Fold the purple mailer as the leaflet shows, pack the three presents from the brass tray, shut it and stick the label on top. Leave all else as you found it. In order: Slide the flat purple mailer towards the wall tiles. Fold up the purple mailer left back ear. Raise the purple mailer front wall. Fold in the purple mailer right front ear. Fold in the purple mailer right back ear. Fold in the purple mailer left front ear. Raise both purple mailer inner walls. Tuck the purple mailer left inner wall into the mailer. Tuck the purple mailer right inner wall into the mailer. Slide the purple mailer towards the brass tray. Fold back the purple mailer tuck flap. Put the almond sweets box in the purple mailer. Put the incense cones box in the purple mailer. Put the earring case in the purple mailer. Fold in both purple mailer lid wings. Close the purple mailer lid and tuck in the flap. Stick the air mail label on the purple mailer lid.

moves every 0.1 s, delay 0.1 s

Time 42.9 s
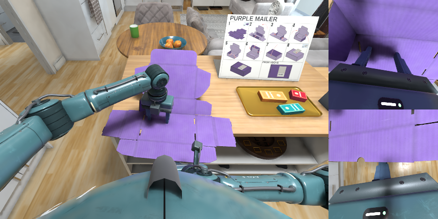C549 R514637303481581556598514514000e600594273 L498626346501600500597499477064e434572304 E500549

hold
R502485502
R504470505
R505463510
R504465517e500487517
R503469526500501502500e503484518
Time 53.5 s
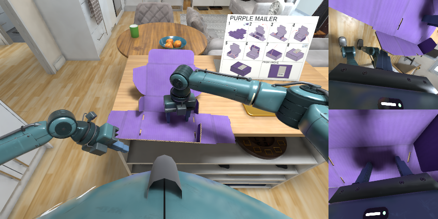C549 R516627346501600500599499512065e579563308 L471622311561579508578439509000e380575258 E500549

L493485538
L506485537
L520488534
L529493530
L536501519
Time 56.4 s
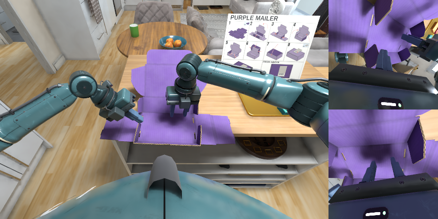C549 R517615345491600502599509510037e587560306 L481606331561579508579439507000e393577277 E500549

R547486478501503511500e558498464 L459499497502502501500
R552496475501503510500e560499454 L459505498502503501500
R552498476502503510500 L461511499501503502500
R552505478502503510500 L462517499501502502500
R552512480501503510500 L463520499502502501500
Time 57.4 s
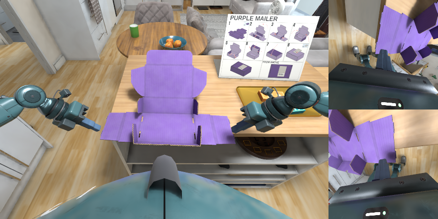C549 R566617325454588511589546502000e633552258 L442618329558581509582442496000e376567256 E500549

R511549497502503509500 L497538500
R502534499 L500525500501501501500
R501513500 L500509500
R500501500500500500500
hold
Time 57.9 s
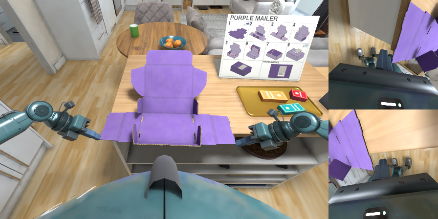C549 R574634322445582515583556500000e634556254 L439633329557582509582444492000e378572255 E500549

hold
L500500500
hold
R499499500
R498499500 L501499499
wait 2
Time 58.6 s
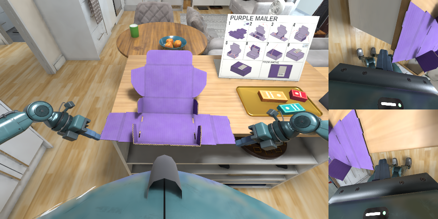C549 R573634322445582514583556500000e634556254 L439632328556582509583444492000e378572255 E500549

hold
R494498499 L505499493
R488494498 L511495488
R487481498500499500500 L512481490500499500500
R489467500500498500500 L511466497500498500500
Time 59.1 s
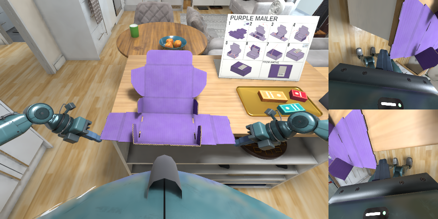C549 R570632322445582514583556500000e634556255 L442631325556582509583444492000e377571254 E500549

R487460501 L513459501
R481460500 L519460500
R477463501500499501500e500492506 L524463500
R473466501 L527466501
R469469502 L531470501e507502519
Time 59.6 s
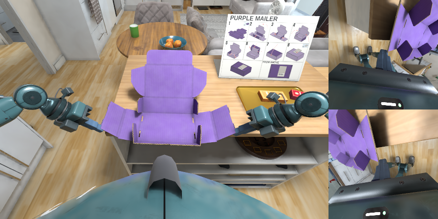C549 R562612322445582514583556501000e635551255 L450611325556582511583445494000e376566256 E500549

R466473502 L535474500
R463479503 L538479501
R461485505 L540485503
R460491511 L541491508
R462495516 L540496513
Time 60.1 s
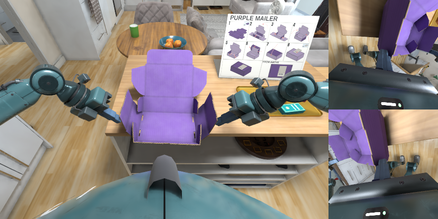C549 R543600324444582513583556501000e631553265 L469599326556582510583444493000e382569268 E500549

R462500519 L539501517
R465504521 L536504519
R478504525 L523504524
R497500527 L505501527
R523495518e506492495 L478495519
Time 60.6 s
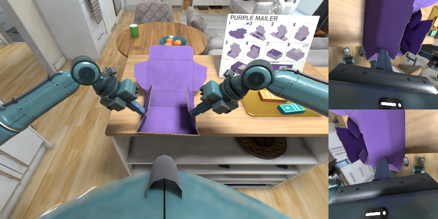C549 R528601335444582513583556501000e619560282 L485600336556582510583444494000e397575283 E500549

R545494505 L456493508
R556501498 L444500502
R556512497 L444511500
R553523499 L447522501
R546528498 L453528501
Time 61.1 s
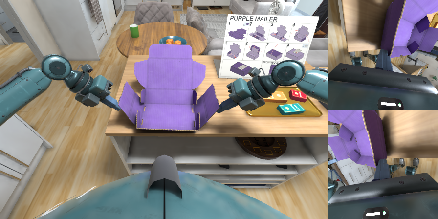C549 R552603338444582514583556501000e627556272 L461601340556582510583444493000e388571275 E500549

R529520498 L470520501
hold
hold
hold
R500500500 L500500499
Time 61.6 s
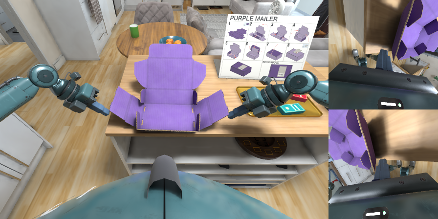C549 R562609337444582513583556501000e630556265 L451608340556582510583444494000e383571269 E500549

R500499497 L499501500
R500492481 L493505503
R499482466 L486509505
R495467470 L483511506
R488459486500498499540 L484511506500500499510
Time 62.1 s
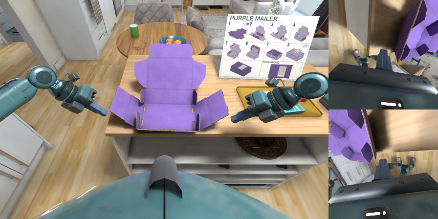C549 R561604328444582514583556501000e633552260 L447611341556582510583444494000e383571268 E500549

R484471503504488496540 L491507508500499498509
R482489512507477492540e488505533 L498502509500499497513
R483498517509472489540e482508541 L502499509500499496500
R483499517510472489540 L503499508500499495509
R482499517510472489540 L503499508501498495500
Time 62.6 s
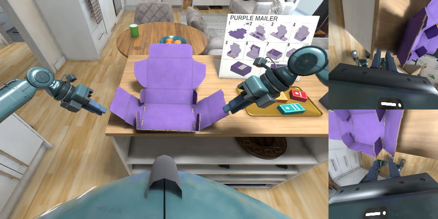C549 R553594331451587506583544534033e629551269 L444612345560579511580440495018e384572269 E500549

R483500517510472489540 L503498508501498495508
R483500518510472489540 L502498509500499495500
R483500518510472489540 L503499509500499495507
R483500518510472489540 L503499508500499496500
R483501518510472489537 L502499508501499496507
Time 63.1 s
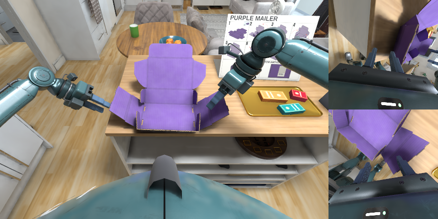C549 R544594341468595501560519578078e616554287 L446612350567573513574433496036e386574270 E500549

R484506516510472489500 L502498508501499495500
R485511514510472489500e478496519 L503499508500498495507
R489518509510472489500e484497513 L503499509500498495500
R493520505509474490500 L503498508500499496500
R497515501506484494500 L502499505
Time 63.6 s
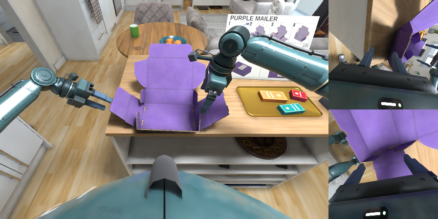C549 R537599347486599506514496599110e604552298 L447611354573567515568427498050e389576272 E500549

L501499502501500499500
R500501500501499500500
hold
hold
R498510500504501500500
